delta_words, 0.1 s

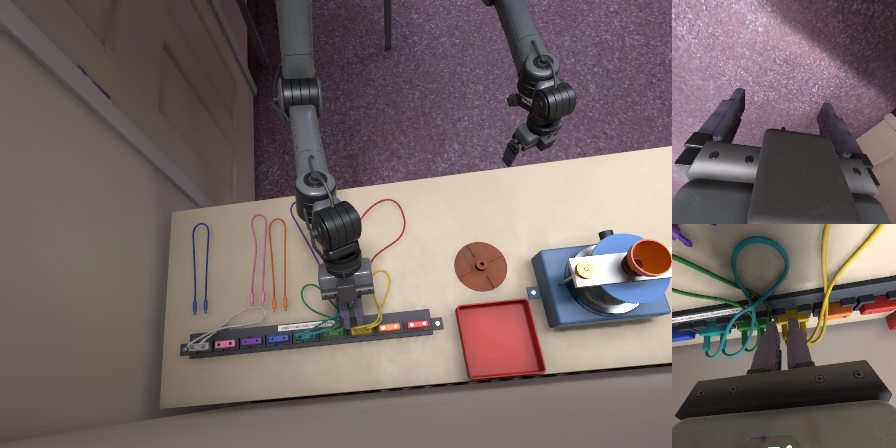R -67 811 113, 6 76 -64, 99 1 11, 14. L 375 1008 566, 0 100 0, -90 0 -44, 94. Base. Camera 1638, -12 93 35, 99 12 0

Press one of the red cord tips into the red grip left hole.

R up 10 away 18 tipnear 1 ccw 6 tipleft 6 L down 1 B500500500
